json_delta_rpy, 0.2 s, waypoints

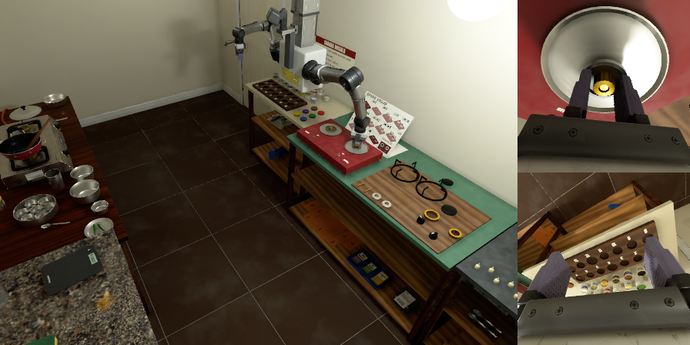R 199 -530 1138, 0 0 -100, -29 -96 0, 94. L -30 594 881, 0 0 -100, -56 83 0, 32. Base. Camera 1450 1876 2165, -39 -67 -63, -86 51 -1

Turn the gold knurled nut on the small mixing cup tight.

{"right": {"position": {"x": 0.1, "y": -0.1, "z": 0.1}}, "left": {"rotation": {"roll": 0.0, "pitch": 0.0, "yaw": 17.5}}, "base": {"forward": 0.0, "left": 0.2, "turn_left": 0.0}}
